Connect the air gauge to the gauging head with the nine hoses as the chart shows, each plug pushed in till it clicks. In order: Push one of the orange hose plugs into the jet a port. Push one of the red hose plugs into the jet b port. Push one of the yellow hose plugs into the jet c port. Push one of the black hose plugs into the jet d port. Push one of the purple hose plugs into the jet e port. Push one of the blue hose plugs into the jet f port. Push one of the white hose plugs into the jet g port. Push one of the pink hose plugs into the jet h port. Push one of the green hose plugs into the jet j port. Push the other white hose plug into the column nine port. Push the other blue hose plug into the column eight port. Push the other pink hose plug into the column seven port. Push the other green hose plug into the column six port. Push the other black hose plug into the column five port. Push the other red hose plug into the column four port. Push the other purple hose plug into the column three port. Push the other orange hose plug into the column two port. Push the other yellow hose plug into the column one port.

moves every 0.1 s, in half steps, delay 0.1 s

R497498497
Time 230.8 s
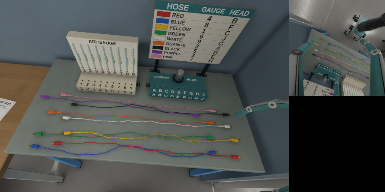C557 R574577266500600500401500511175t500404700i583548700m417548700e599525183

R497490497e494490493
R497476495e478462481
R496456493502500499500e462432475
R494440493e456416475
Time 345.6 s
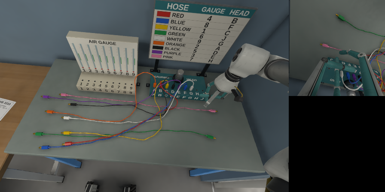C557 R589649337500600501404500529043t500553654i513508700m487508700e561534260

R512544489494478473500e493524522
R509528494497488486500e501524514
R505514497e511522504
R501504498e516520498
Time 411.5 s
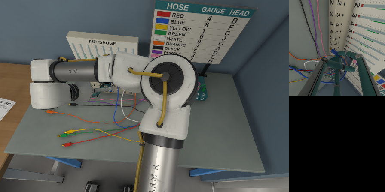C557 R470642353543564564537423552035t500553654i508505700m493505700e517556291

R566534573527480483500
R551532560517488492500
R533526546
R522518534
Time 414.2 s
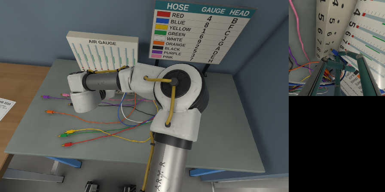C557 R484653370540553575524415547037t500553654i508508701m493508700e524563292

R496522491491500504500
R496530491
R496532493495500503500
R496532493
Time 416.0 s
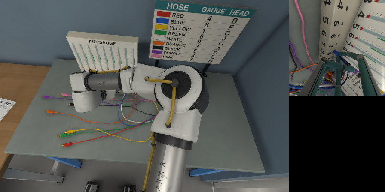C557 R484656369538557573526418551039t500553654i508510701m493509700e525564292

Ri490501497m511500497
Rm510501497
hold
hold
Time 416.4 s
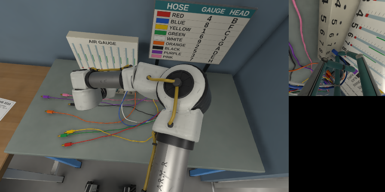C557 R484655370538558572527418551036t500553654i508507701m493507700e526563292

Ri507504500m493504500
Ri511506500m489506500
Ri513507500m487508500
Ri503500500m496501500
Ri496496499m503497500
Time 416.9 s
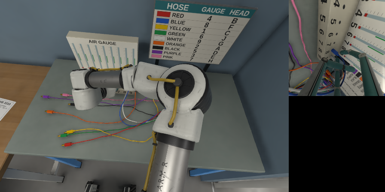C557 R484655370538558572527418551051t500553654i518513701m483512700e526563291

Rm505495500
Ri497497499
hold
Ri499499500
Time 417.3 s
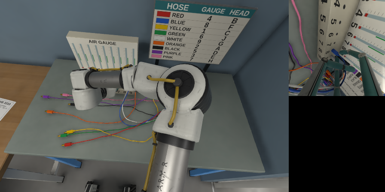C557 R484655370538558572527418551044t500553654i514508699m486508700e526563291

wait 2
R497490495
R494480491
R484460485497506503500
R477442479491516506500
R463422474480532513500
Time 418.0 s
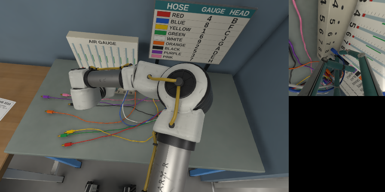C557 R483652369538558572528419551044t500553654i513508700m486508700e526561291

R450410470474546520500
R438414471467556528500
R430426473464562533500
R427442476466564539500
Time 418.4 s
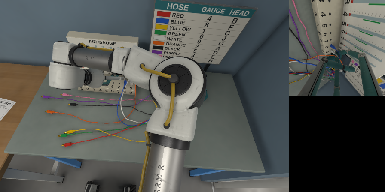C557 R476639363546571553549430552044t500553654i513508700m486508700e519557291

R423456477471566542500
R424472481476566547500
R424486483481564550500
R427500486485564553500
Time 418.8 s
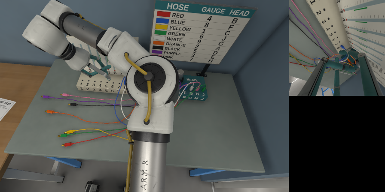C557 R463632357540590519582456537044t500553654i513508700m486508700e508561294

R427512486490566554500
R425524487496570552500
R427534488500570551500
R430544490507570550500
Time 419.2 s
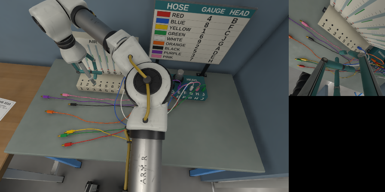C557 R448634354513599501599487502044t500553654i513508700m486508700e508569297

R434550489511570549500e572546500
R436556488518570549500
R438560488523570548500
R440566489526566543500
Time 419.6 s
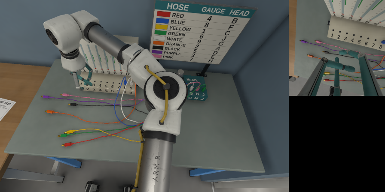C557 R436642353489599506593513465044t500553654i513508700m486508700e519576297

R440566489525558537500
R444562490519544530500
R452554495515530521500
R467540497
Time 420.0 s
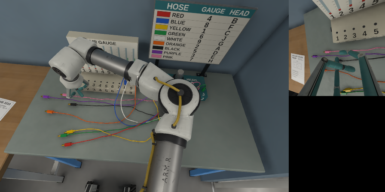C557 R424654353470590531564543437044t500553654i513508700m486508700e527581296

R477526499
R487512499
hold
hold
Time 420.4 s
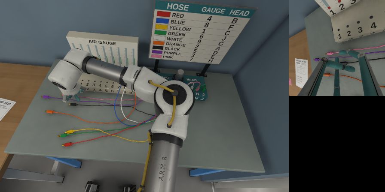C557 R419660353468588536558548434044t500553654i513508700m486508700e525584297

hold
R490504502
R483510506
R470520511
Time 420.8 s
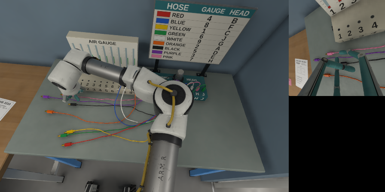C557 R418661354468588536558548434044t500553654i513508700m486508700e524584297

R462526515
R462530515
R468530512
R479528507
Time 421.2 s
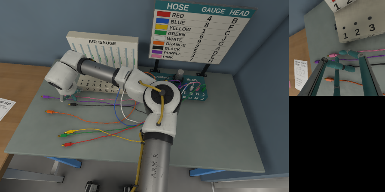C557 R412665357468588536558548434044t500553654i513508700m486508700e518587299

R488524501
R494514493
R496506484
R497502476
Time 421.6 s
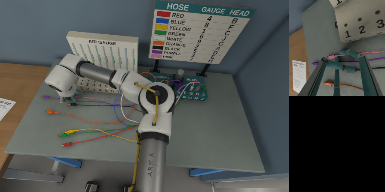C557 R411670357468588536558548434044t500553654i513508700m486508700e515590300

R498500474
R498500476m500500499e504492499
R498498482
R497498488
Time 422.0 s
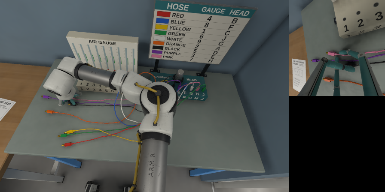C557 R410670353468588536558548434043t500553654i513508700m487507699e516589300

hold
Rm500500501
hold
hold
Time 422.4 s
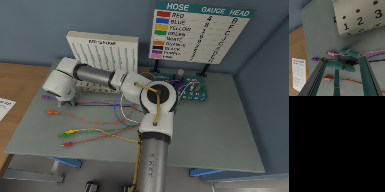C557 R410670352468588536558548434043t500553654i513508700m487507699e516588299

R498496499
R498492499
R496486501500490498500
R495486503497480497500
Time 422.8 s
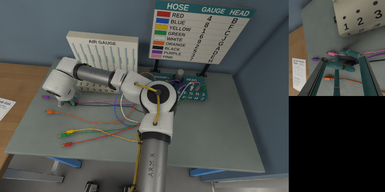C557 R410669352468588536558548434043t500553654i513508700m487507700e516588299

R493490506497464495500
R492494510494452493500
R490498510494444491500
R490500510494444491500
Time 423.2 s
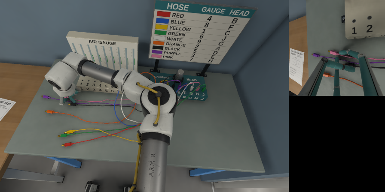C557 R409668353465589528571545445043t500553654i513508700m487507700e516590300

R490506509494454493500
R493510504497468495500
R494512501
R498510499
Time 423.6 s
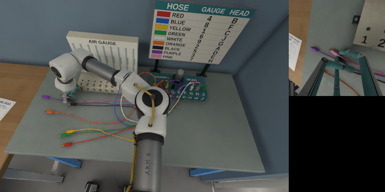C557 R408669354463592514586539467043t500553654i513508700m487507700e512596300

R498508499500498500500
hold
Rm499502500
Ri501502501m499503500
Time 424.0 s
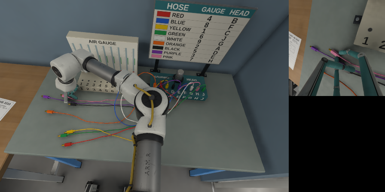C557 R408670354463592513587539469042t500553654i513507699m487506699e512597300

Ri502503502m499505501
Ri503504502m499506501
Ri504505503m499506502
Ri489496498m513495498
Ri482491496m518491496
Ri484493496m514493497
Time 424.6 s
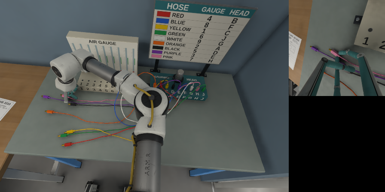C557 R408670354463592513586539469040t500553654i512507700m489508699e512597301

Ri489500498m509500499
Ri490503499
hold
hold
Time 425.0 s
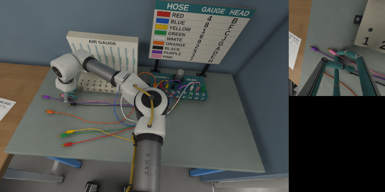C557 R408670354463592513586539469033t500553654i508502700m493503700e512597301

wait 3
R501496498500500498500
R504486499499498496500
R511464502498492490500
R517442504496484482500
R524426507495472468500
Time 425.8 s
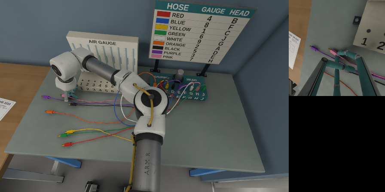C557 R409668354465593512588537470035t500553654i508504701m492505701e511596301

R533420509494462458500
R541422507494452448500
R548426505497446441500
R556434503500444438500
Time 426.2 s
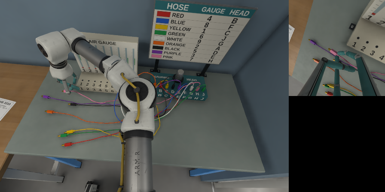C557 R416656355484599503598516489035t500553654i508504701m492505701e500585301

R561444504506444439500
R566456503510446438500
R570466502517446439500
R574474501523446439500
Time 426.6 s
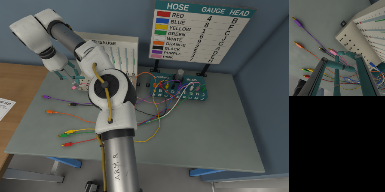C557 R429646357519598506595480522035t500553654i508504701m492505701e486575298

R581482502527446440500
R585490503532446445500
R587498502535446449500
R589504504539446454500
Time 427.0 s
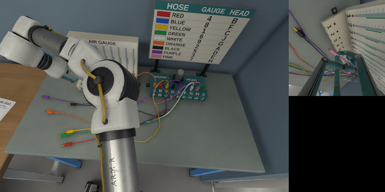C557 R445642359547583532570444544035t500553654i508505701m492505701e489564295

R590512508540448458500e551446480
R591522514540450462500
R588528519540454468500
R577534521533462476500
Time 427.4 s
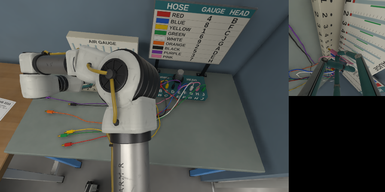C557 R461642363550557565537418544035t500553654i508504701m492505701e498554291

R563532524525472484500
R546530522514484491500
R533524519
R520516514
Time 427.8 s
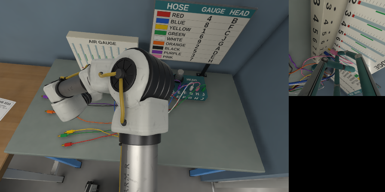C557 R472646368542540582519408535035t500553654i508504701m492505701e503554291

R510508508
hold
R498500500
hold
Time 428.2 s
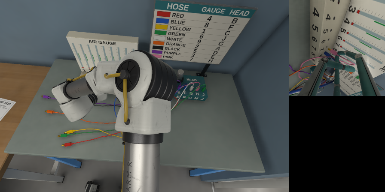C557 R476649371541539583518408534035t500553654i508504701m492505701e504555292

R498498499
hold
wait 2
R495502495504500501500
R492506492509500504500
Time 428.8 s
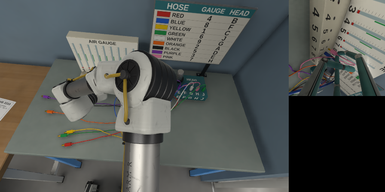C557 R476650371541538583518408534035t500553654i508504701m492505701e504556292

R492508492
R494506493
R500504498
R502504500
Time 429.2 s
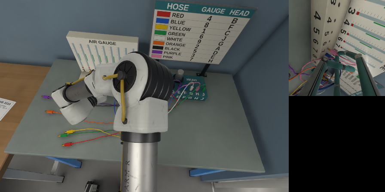C557 R475651370540536584520407531035t500553654i508504701m492505701e503557293

R503504503
R503504503
R500506500
R497508497
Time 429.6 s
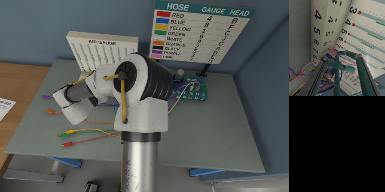C557 R476652371540536584520407531035t500553654i508504701m492505701e503558293

R497508495
R497506495
R499504496
hold
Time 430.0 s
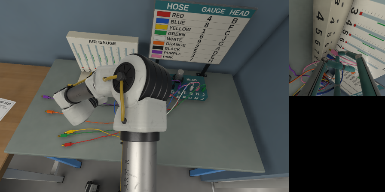C557 R475653370540536584520407530036t500553654i508507701m492507701e503559294

hold
R498502499484500504500
R497504497471500507500
R497506497463498511500
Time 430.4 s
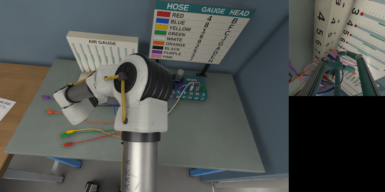C557 R476654370540540583520408534038t500553654i508508702m492508701e503559293

R497510497463498511500
R495518497473498508500
R495524497
R495530495i490492496m510492496
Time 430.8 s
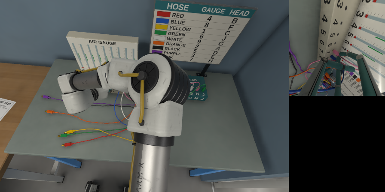C557 R475656369537555575525417550042t500553654i508513702m492512701e511556292

R497532495i490489496m509489496
R497530495i491486496m508486496
R499524494i490489496m510489496
R496520493
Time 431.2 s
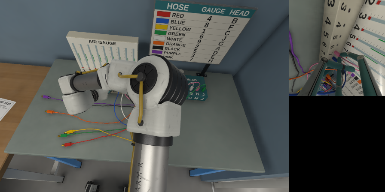C557 R475658369537556574525417550047t500553654i507516702m492516701e511558293

R496518491
hold
hold
R497516495
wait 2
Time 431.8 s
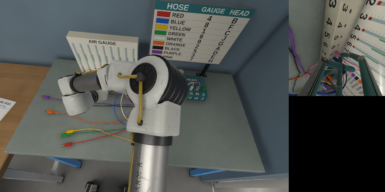C557 R474658368537556574525417550050t500553654i508519702m492519701e510558293

R500504500
R503490505
R504480509
R504478509
R501482506i490494496m510494496
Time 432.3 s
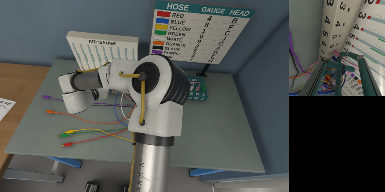C557 R475657369537557574525418551042t500553654i508512701m492512701e512557292

Ri490499497m510499497
Ri490502498m509503498
Ri491503498
hold
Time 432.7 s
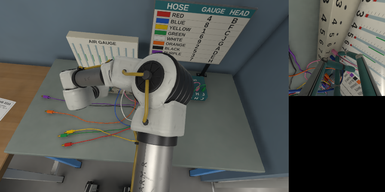C557 R475655370536558573525418552036t500553654i508507701m492506700e513556291

Ri490502497m510502497
hold
Ri505503500m495503500
Ri509505500m491505500
Ri512507500m488507500
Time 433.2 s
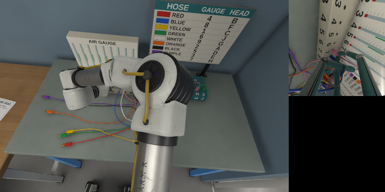C557 R475655371536557573525418551040t500553654i509509701m490509700e513556291

Ri505501500m496501500
Ri498497499m502497499
Ri496495499m505496499
Rm503497499
